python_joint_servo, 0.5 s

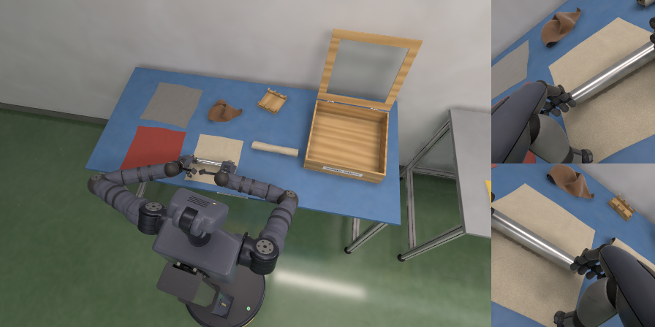R joints 63 8 -83 107 26 -92 87, 461 102 907, 1 11 -99, 99 10 2, 66, tips 15 8 124, 21 88 125, 4 90 125, -13 89 121, -27 90 109. L joints 47 77 -69 133 34 -62 76, 440 278 900, 3 -10 -99, -99 -11 -2, 67, tips 15 -6 125, 21 -88 125, 4 -88 125, -13 -88 122, -28 -90 109. Torso joints 702. Base. Camera -147 -277 2341, 43 18 -88, 33 -94 -4
right.servo_j([1.094, 0.141, -1.453, 1.861, 0.458, -1.607, 1.511])
right.gripper.move(0.066)
right.move_thumb(0.015, 0.008, 0.124)
right.move_index(0.021, 0.088, 0.125)
right.move_middle(0.004, 0.090, 0.125)
right.move_ring(-0.013, 0.089, 0.121)
right.move_little(-0.027, 0.090, 0.109)
left.servo_j([0.822, 1.345, -1.201, 2.324, 0.588, -1.077, 1.329])
left.gripper.move(0.067)
left.move_thumb(0.015, -0.006, 0.125)
left.move_index(0.021, -0.088, 0.125)
left.move_middle(0.004, -0.088, 0.125)
left.move_ring(-0.013, -0.088, 0.122)
left.move_little(-0.028, -0.090, 0.109)
torso.move(0.702)
base.move(0.000, 0.000, 0.000)

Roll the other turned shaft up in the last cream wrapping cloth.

right.servo_j([1.050, 0.136, -1.518, 1.809, 0.397, -1.535, 1.541])
right.gripper.move(0.067)
right.move_thumb(0.015, 0.005, 0.124)
right.move_middle(0.004, 0.088, 0.125)
right.move_ring(-0.013, 0.088, 0.121)
right.move_little(-0.027, 0.091, 0.109)
left.servo_j([0.815, 1.320, -1.290, 2.279, 0.492, -1.026, 1.380])
left.move_thumb(0.015, -0.005, 0.125)
left.move_middle(0.004, -0.087, 0.125)
